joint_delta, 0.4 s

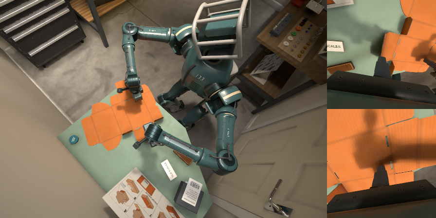R joints 93 29 -96 104 92 -82 75, 429 -72 41, 1 4 -100, -2 -100 -4, 0. L joints 114 49 -105 103 110 -83 50, 455 200 142, 1 -13 -99, -3 -99 13, 0. Torso joints 285. Base. Camera 517 336 981, -22 -27 -94, -90 43 8

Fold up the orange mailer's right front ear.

R510672483675477484499501 L481360503496484534627501 B500500500
